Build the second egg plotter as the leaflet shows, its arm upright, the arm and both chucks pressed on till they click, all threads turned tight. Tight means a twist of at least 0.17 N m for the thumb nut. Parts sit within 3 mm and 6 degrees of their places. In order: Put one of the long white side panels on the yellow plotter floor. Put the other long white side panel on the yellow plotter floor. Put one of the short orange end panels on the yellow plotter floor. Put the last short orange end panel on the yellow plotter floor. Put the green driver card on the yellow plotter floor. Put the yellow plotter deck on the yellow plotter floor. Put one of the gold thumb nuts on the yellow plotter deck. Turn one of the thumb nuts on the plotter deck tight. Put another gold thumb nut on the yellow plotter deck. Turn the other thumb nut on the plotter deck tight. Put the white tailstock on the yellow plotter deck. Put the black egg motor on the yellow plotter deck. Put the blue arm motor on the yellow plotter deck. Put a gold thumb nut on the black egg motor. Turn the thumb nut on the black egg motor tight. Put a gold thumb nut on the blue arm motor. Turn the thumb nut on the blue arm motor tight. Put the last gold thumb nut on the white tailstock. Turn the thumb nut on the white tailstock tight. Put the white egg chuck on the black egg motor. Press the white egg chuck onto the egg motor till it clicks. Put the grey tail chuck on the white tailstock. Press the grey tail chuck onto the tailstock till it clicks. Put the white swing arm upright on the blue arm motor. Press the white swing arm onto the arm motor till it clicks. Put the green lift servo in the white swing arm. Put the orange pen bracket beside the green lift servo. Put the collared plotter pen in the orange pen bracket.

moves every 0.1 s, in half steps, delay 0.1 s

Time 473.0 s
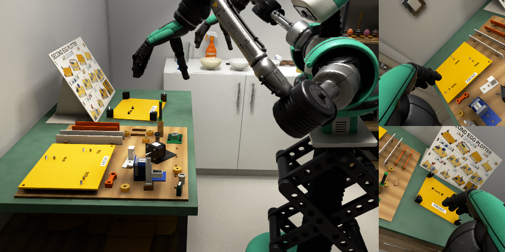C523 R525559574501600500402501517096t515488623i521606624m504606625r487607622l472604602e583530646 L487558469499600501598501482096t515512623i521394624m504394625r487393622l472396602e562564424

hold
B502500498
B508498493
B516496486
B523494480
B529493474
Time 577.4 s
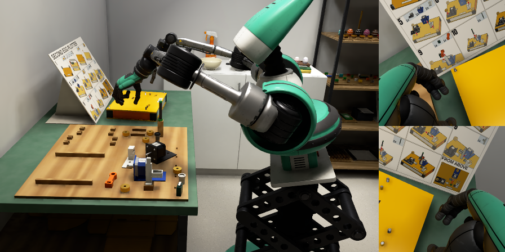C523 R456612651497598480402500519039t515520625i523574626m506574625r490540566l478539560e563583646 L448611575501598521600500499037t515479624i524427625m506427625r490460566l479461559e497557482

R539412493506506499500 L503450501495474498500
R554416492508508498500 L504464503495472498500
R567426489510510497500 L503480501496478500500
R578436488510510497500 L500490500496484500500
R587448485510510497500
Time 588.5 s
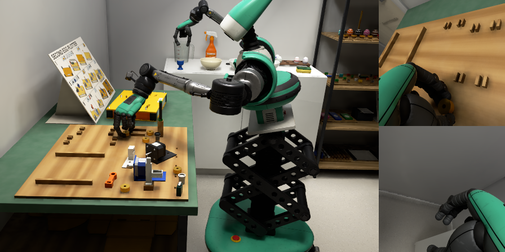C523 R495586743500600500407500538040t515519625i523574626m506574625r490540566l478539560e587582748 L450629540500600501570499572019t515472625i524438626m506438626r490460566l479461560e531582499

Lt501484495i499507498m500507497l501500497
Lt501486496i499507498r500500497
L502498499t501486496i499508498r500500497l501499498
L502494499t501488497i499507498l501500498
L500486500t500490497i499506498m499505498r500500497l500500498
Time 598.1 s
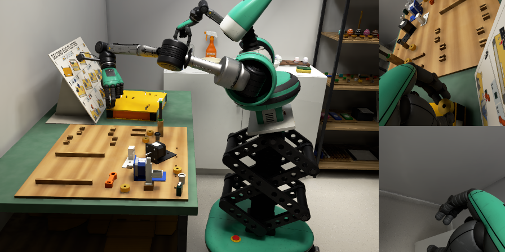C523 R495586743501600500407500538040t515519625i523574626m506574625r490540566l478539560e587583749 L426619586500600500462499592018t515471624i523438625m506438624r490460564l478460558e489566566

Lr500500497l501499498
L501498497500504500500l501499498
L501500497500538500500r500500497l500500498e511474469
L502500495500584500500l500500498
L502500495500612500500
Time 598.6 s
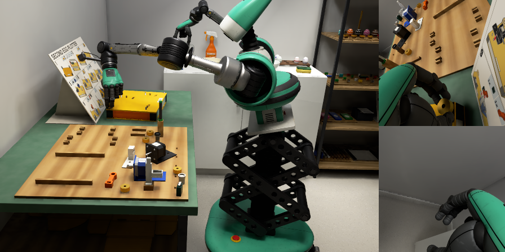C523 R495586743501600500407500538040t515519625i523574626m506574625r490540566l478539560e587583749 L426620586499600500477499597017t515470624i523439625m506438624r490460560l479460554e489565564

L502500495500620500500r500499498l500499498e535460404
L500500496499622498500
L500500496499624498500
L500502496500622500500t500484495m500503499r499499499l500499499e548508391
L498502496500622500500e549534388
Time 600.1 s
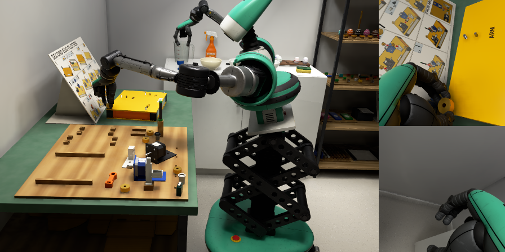C523 R495586743500600500407500538040t515519625i523574626m506574625r490540566l478539560e587583748 L426619585500600500543500410017t516469624i524437625m506437624r490458556l478458551e506576518

L498502501502620499500
L499502503502616499500t499488496r500499500
L499504503500608500500
L501502502500570500500t499493498i499505499m500502499e463494597
L501502502500496500500t500499500i500501500m500501500r500501500
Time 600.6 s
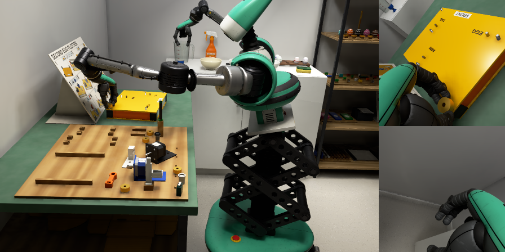C523 R495586743500600500407500538040t515519625i523574626m506574625r490540566l478539560e587583748 L426619585499600501451500413017t516469624i524437625m506437624r490457556l478458551e491580541

L499500498500432500500t501500500i500498500m500499500r500501500
L498500496500396500500t500501500i500498500m500498500e560496378
L498500496500384500500i500498500m500498500
L500498500501384502500e569484404
L501496502502388504500
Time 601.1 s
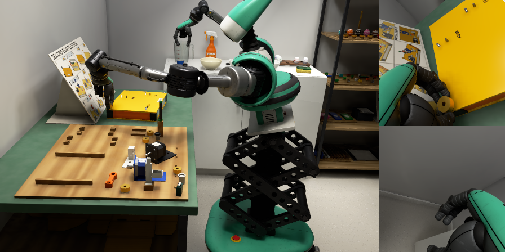C523 R495586743501600500407500538040t515519625i523574626m506574625r490540566l478539560e587583749 L426620585500600499516499401021t516471624i524434625m506435624r490458556l478458551e499578527

L503496501502392504500e549472451
L502496499501396502500
L500496500501400502500m500501500
L500500500501400502500r500500501l500500501
L500500500499398503500e491466521
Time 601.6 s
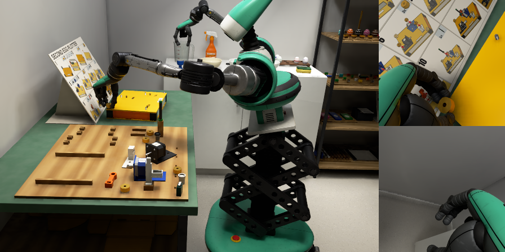C523 R495586743500600500407500538040t515519625i523574626m506574625r490540566l478539560e587582748 L426619585500600501588500452022t516472624i524434625m506435624r490458556l478458551e509572515

L500498500498392501500t500501500
L499496498498384501500t500501500m500499500
L500496500498380501500e451464578
L500498500498378501500
L500496500497378499500t500499500e448476602
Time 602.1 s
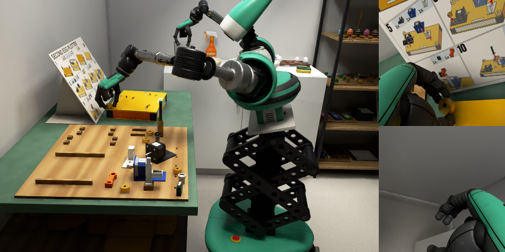C523 R495586743500600500407500538040t515519625i523574626m506574625r490540566l478539560e587582748 L426620585500600502589499545024t516473624i524434625m506435624r490458557l478458552e503565525

L500500500496378497500
L500498500496378497500
L501500502497380499500t502498499e458518608
L501500502497380499500t502497499e469518609
L503498501499386498500t500499500i500503500m500501501r500502509l501503508e479514606
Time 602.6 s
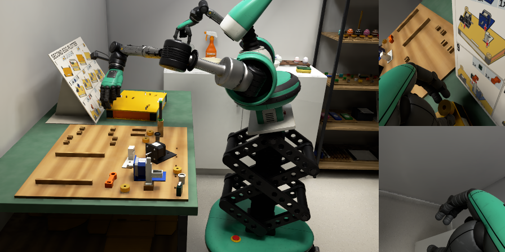C523 R495586743501600500407500538040t515519625i523574626m506574625r490540566l478539560e587582748 L426620585499600501506499600024t515474624i524434625m506434624r490458557l478458552e492564550

L503496501499424498500t500497500i500501500m500499501
L503496501500466500500t500492498i499503499m500502499r500501506l501502505
L502498499t501486496i499505498m500505498r500499498l500499499
Lt501483495i499507498m500506497r500500497l501499497
Lr500500497
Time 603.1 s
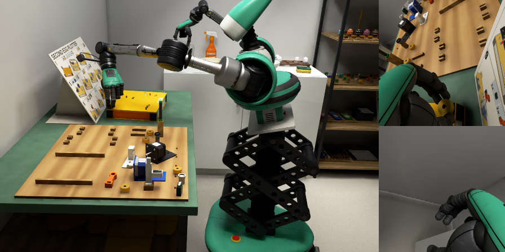C523 R495586743501600500407500538040t515519625i523574626m506574625r490540566l478539560e587582748 L426620586499600501462499592018t515471624i523438624m506437624r490459563l478461557e489567565

Lt501484496m500504499r500500497l501499498
Li499505499l500500498
L501498497500524500500r500500497l500500498e507482483
L502498495500570500500r500499497l500500498
L502498495499606498500i499506498m500505498l500499498
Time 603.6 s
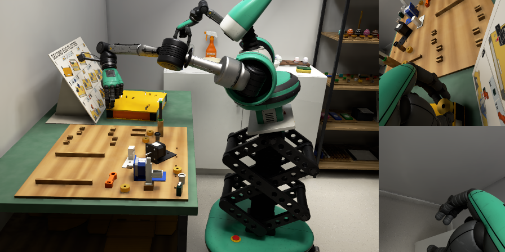C523 R495586743501600500407500538040t515519625i523574626m506574625r490540566l478539560e587582748 L426620586499600501472499596017t516470624i523438625m506438624r490460559l479460554e489566564

L502498495499620498500r500499498l500499498e535458404
L502500495500622500500m500504498r499499498
L502498495500622500500e548480393
L500500496500622500500t500485495i500504498m499503499l500499499
L500500496500622500500e553512395
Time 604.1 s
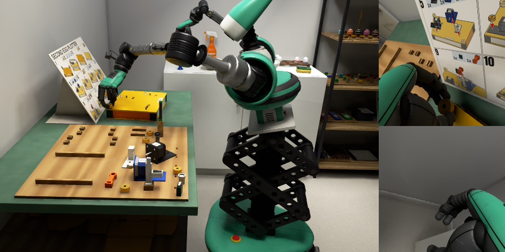C523 R495586743501600500407500538040t515519625i523574626m506574625r490540566l478539560e587582748 L426620585500600501567500574017t517470624i523439625m507438624r490458557l478459552e497557542

L500500496500622500500
L500498496498622501500
L498498496499618503500t498486496i499507499r500499499e539542432
L498500496501610502500
L498498496503602501500
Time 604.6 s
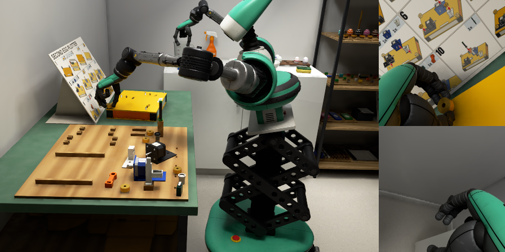C523 R495586743500600500407500538040t515519625i523574626m506574625r490540566l478539560e587582748 L426620585500600500598500481017t517469624i524438625m506438624r490458556l478458551e508564520

L496500497501598502500
Re500500500 L496500497501598502500e486548499
L496500497501602502500e471562513
L496500497502608499500
L496500497502614499500t498488496
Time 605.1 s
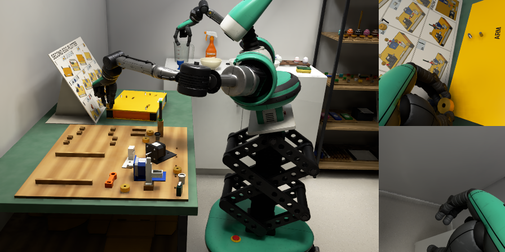C523 R495586743500600500407500538040t515519625i523574626m506574625r490540566l478539560e587582748 L426619585500600500550500413017t516469624i524438625m506437624r490457556l478458551e507575517

L497500499500620500500i499506498
L500502500501620502500t498489497
L500502500502616499500e435502629
L500500500502592499500t499492498i499505499m500504499
L500500500500518500500t500498500i500501500m500501500e489490526
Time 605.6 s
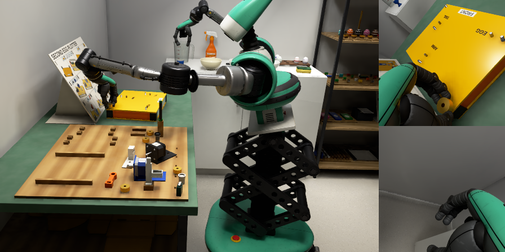C523 R495586743500600500407500538040t515519625i523574626m506574625r490540566l478539560e587583748 L426620585500600501456501410017t515469624i524438625m506437624r490457556l478458551e492580539

L500500500498444501500t501500500i500499500m500499500
L500498496498400501500t500501500i500498500m500498500
L500500496500386500500t501502500i500498500m500498500
L497498499501384502500e570486402
L498498501502386504500
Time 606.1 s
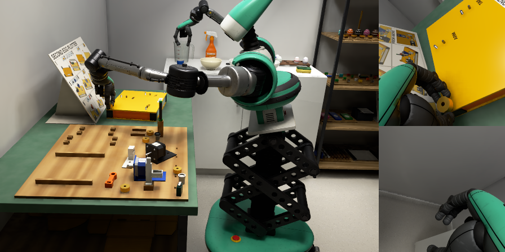C523 R495586743500600500407500538040t515519625i523574626m506574625r490540566l478539560e587582748 L426620585500600499512499401022t516471624i525434626m506434625r490457556l478458551e498579527

L501496502502392504500m500501500
L503496501502396504500
L502496499501400502500e521474484
L500498500501400502500
L500498500501398502500i499499500r500501501l500501501e493468517
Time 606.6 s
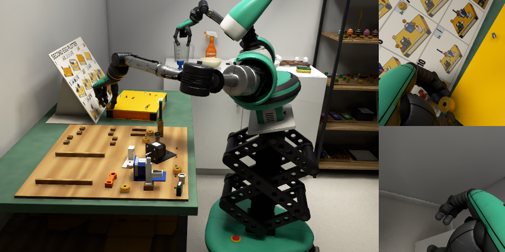C523 R495586743500600500407500538040t515519625i523574626m506574625r490540566l478539560e587582748 L426619585500600500586500449022t516472624i525434626m506435625r490457556l478458551e509574515

L501500502500392500500r500501502
L500498500500386500500e462462556
L500496500498380501500t499500500m500499500r500501502l501500501
L502496499498378501500l501501502e448466589
L503498501497378499500r500500502
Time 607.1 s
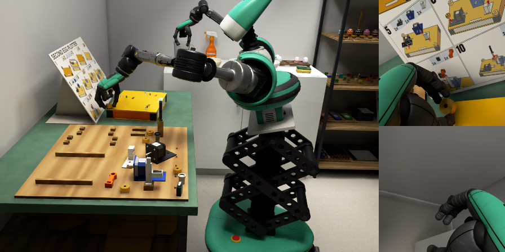C523 R495586743500600500407500538040t515519625i523574626m506574625r490540566l478539560e587582748 L426620585499600502591500542024t515473624i524433626m506435625r490459558l478459552e504566524

L500500500497380499500e446490608
L501500502496380497500l500500501
L501500502499378498500t501498499r500500501e460512607
L501500502499378498500t503497499e469510612
L503500501499382498500t502498500i500502500m501500501r500501506l501501505e476510612
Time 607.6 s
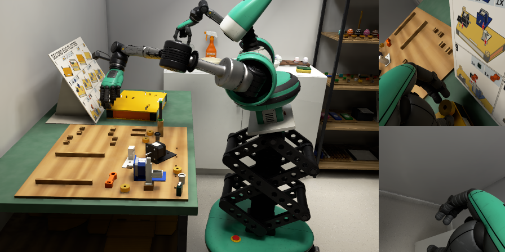C523 R495586743500600500407500538040t515519625i523574626m506574625r490540566l478539560e587583749 L426620585499600501510499600025t514474624i524433626m506434625r490459560l478460554e492564549

L503498501499416498500t501498500m501500500r500501506
L501498502500458500500t501493499i500504499m500502499r500501504l501501503e495506541
L502498499t502487497i499506498m500505498r500499498l500499498
L502498499t502482495i499507497m500507497r500500497l501500497
Li499505498m500505498r500500497
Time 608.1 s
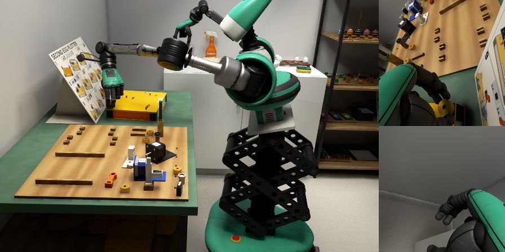C523 R495586743500600500407500538040t515519625i523574626m506574625r490540566l478539560e587583749 L426620585499600500462499592020t514472624i523438624m506437624r490459564l479460557e489566565

Lt502483495i499505499m500504499r500500497l501499498
Ll500500498
L503498496501518497500r500500497l500500498
L502500495501560497500r500499497l500500498
L501500493500598500500l500499498
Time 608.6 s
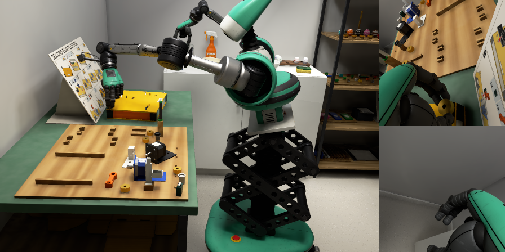C523 R495586743501600500407500538040t515519625i523574626m506574625r490540566l478539560e587583749 L426620585500600501469499595017t514471624i523439624m506439623r490460560l479460554e489565565

L501500493500618500500r500499498l500499498e532458406
L499500494500622500500r500499498
L500500496499622498500m500502499l500499499e547478396
L500500496500622500500l500499499
L498500496500622500500r499499499e551510396
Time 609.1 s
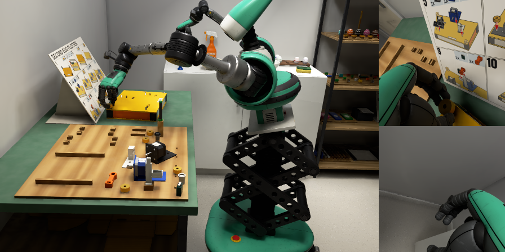C523 R495586743500600500407500538040t515519625i523574626m506574625r490540566l478539560e587582748 L426620585500600500564500577017t516471624i523439625m506440623r490458557l478459551e497557543

L498500496500624500500t500484495i500506498
L500500496500624500500
L498500496500620500500e542544426
L499500498501610502500t499484496i499508498m500504499
L499500498501602502500
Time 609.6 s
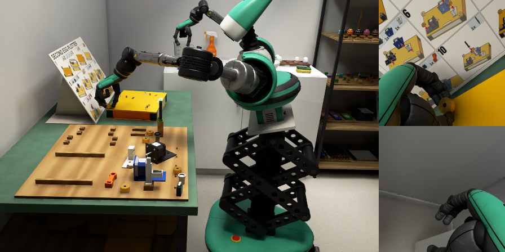C523 R495586743500600500407500538040t515519625i523574626m506574625r490540566l478539560e587583748 L426620585500600500599500485016t516470624i524438625m506439623r490457556l478458551e508564520

L499500498501598502500
Re498500501 L499500498500598500500t499487496e489544497
L498500501500600500500t499488497e474558511
L499502498502608499500t499490497i499506498m499504499
L499502498502614499500t499491497m499503499
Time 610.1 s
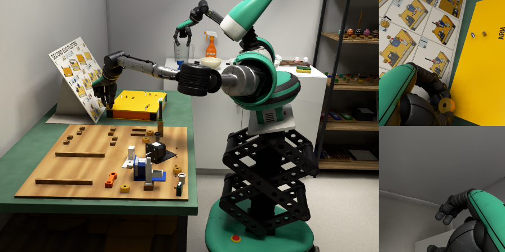C523 R495586743500600500407500538040t515519625i523574626m506574625r490540566l478539560e587583748 L426619585499600499554500416016t515470624i524437625m507439624r490457556l478458551e507574517

L499502498502620499500t499493498i499505499
L502502499502620499500i499508498m500503499
L503504501502616499500t499492498
L504504500500602500500t500493498i499507498e444494629
L502502499500536500500t500497499i499502499m500501499
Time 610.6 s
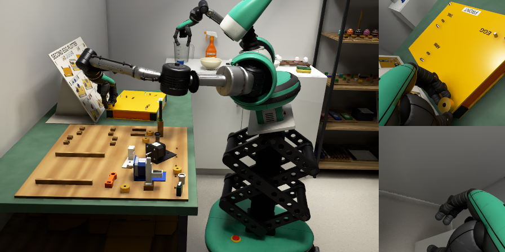C523 R495586743500600500407500538040t515519625i523574626m506574625r490540566l478539560e587582748 L426620586499600501459501409016t514469624i524437625m506438624r490457556l478458551e492580537

L501500497500458500500t501500500i500498500m500499500
L502500495500406500500t501500500i500497500m500498500e553496382
L500498496500388500500t502502500i500497500m500498500
L499498498500384500500i500498500
L500498500501386502500e567486417
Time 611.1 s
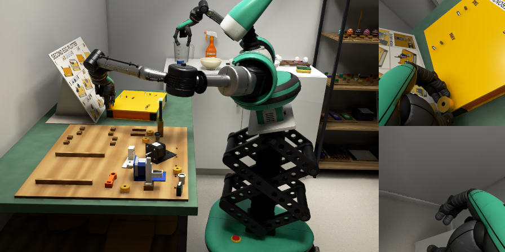C523 R495586743500600500407500538040t515519625i523574626m506574625r490540566l478539560e587582748 L426620585500600499508499400022t514471624i524433625m506435625r490457556l478458551e498579528

L503496501502390504500
L503498501504394503500r500501501l500501501
L500494500501398502500m500499500r500502503e526472481
L500498500501400502500t500501500r500502503
L501498502501400502500m500499501r500502503l500500502
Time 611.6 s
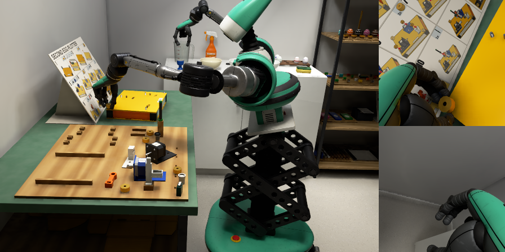C523 R495586743500600500407500538040t515519625i523574626m506574625r490540566l478539560e587583749 L426619585500600500584500446023t515472624i524433625m506435624r490459558l478459552e509574515

L503502501500394500500m500499501r501502503l501501505e480468531
L500500500498386501500r500500505l501500504
L498498501498382501500l501501502e454458572
L500498500497380499500r500499503l500500502
L502496499497378499500r500500502
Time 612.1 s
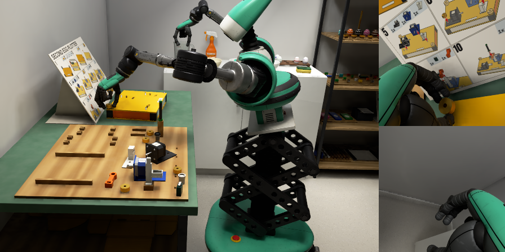C523 R495586743500600500407500538040t515519625i523574626m506574625r490540566l478539560e587583748 L426620585499600502593500537025t515473624i524433625m506434625r490460563l478460556e504566523

L503500501497378499500r500500502e447488605
L501500502499378498500t501499500l500500501
L501500502499378498500t502499501
L504502503499378498500l501500501e465514609
L504502503498380496500t502499500l501501502e474514613
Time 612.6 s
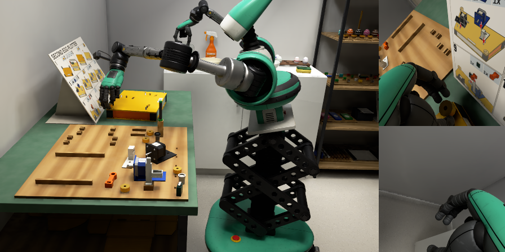C523 R495586743500600500407500538040t515519625i523574626m506574625r490540566l478539560e587582748 L426620585499600501514499599027t514475625i524433625m506434625r490460566l478460558e492565547

L501496502499408498500t501497499i500502500m500501500e487506591
L501498502499452498500t501492498m500502499l500501500
L503496501500484500500t501486497i499505499m500505498r500500497l500500498
Lt502481495i499507498m500507497l501500497
Li499506498m500506498r500500497
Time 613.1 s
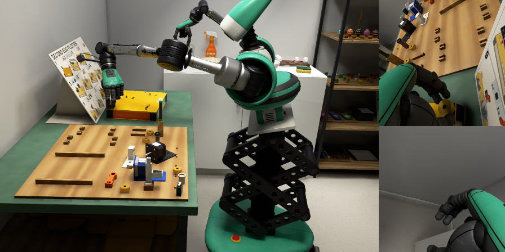C523 R495586743500600500407500538040t515519625i523574626m506574625r490540566l478539560e587582748 L427620585499600500461499592020t515472624i524436625m506437624r490460564l479461558e489566565

Lt501483495i499504499m500504499r500500497l501499497
L502498495i499505499r500500497
L502498495500512500500l500500498
L501500493500552500500r500500497l500500498
L501500493500594500500t501483495l500500498e525452428
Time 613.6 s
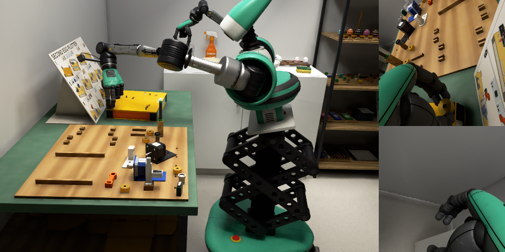C523 R495586743501600500407500538040t515519625i523574626m506574625r490540566l478539560e587582748 L426620586499600500466500594017t515471624i523438625m506440623r490460560l479460555e489566565

L500500491500616500500r500499497l500499498
L498500492499622498500l500499498
L499500494499622498500i500504499e542480396
L499500494500622500500r500499499l500499499
L499500494500622500500l500499499e550508394
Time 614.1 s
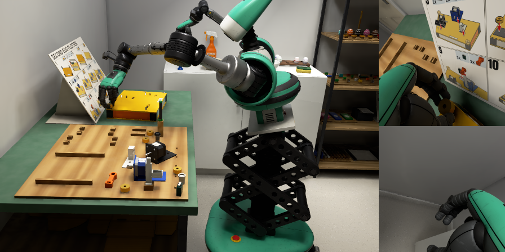C523 R495586743500600500407500538040t515519625i523574626m506574625r490540566l478539560e587583749 L426620585500600500560500580017t516471624i523438625m506440623r490459557l478459552e496558544

L497500495500624500500r499499499
L498500496500624500500r499499499e552532407
L498500496501622502500t500484495r499498499
L498500496501612502500t499485495
L498500496501604502500t499486496
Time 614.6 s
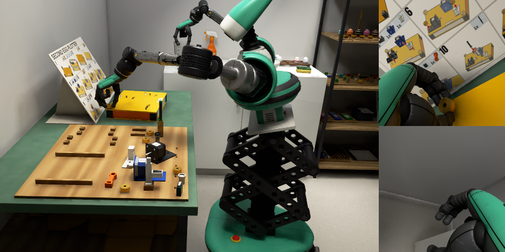C523 R495586743500600500407500538040t515519625i523574626m506574625r490540566l478539560e587582748 L426620585500600500599500488016t517469624i524437625m506439623r490458556l478458551e508563521

L497500499501600502500t499487496
L497500499501598502500t499485496i498508498m500505499
Re498500501 L498500501501600502500e477554508
L499500498502606499500e461562525
L499502498502612499500t498487496m500504498
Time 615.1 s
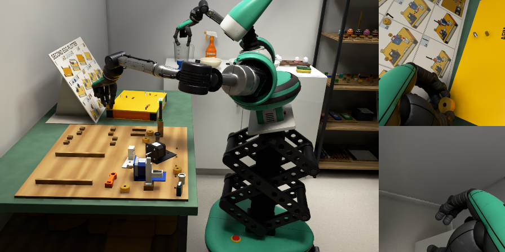C523 R495586743500600500407500538040t515519625i523574626m506574625r490540566l478539560e587582748 L426620585499600500557500418016t517469624i523436625m506439624r489457556l478458551e508573516

L500502500502618499500t498490497i500506498m500503499
L502502499501622502500t498493498i500505499m500502499e431510600
L503502501500618500500t498494498
L503504501500610500500t499495499
L503504501499550498500t500498499i499503499m500502499e473492569
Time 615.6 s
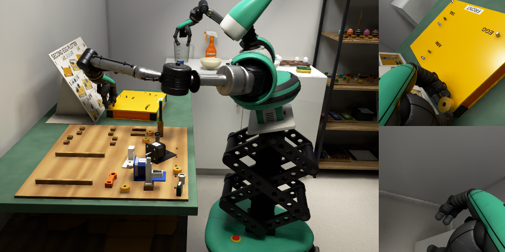C523 R495586743500600500407500538040t515519625i523574626m506574625r490540566l478539560e588582748 L426620585499600501462500408017t515469624i524436626m506437624r489457556l478458551e493580536

L502502499499470498500t501500500i500499500m500501500
L499500494500412500500t501499500i500497500m500498501
L501498493501388502500t502501500i500497500m500498500
L500498496501382502500i500497500m500498500e573490389
L502498499501384502500
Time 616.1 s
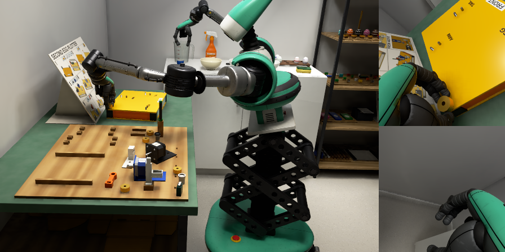C523 R495586743500600500407500538040t515519625i523574626m506574625r490540566l478539560e587582748 L426620585500600499504499400021t515470624i524433625m506434625r489457556l478458551e497579530

L501498502501390502500t500501500
L501498502502394504500m500501500e544474459
L501498502502398504500
L503498501502400504500
L503498501501400502500i500501500
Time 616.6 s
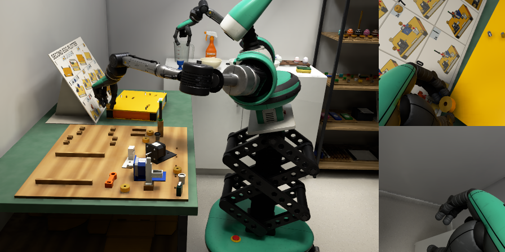C523 R495585743500600500407500538040t515519625i523574626m506574625r490540566l478539560e587582748 L426620585500600500582500443023t516471624i524432625m506435625r489457556l478458551e509574515

L500498500500396500500t500501500m500499500r500501502l500501501e483470527
L500498500500388500500r500502506l501502505
L501498502498382501500t499501500m500498500e456462566
L501496502498380501500t500501500
L501496502498380501500r500500502l500500502e448472593
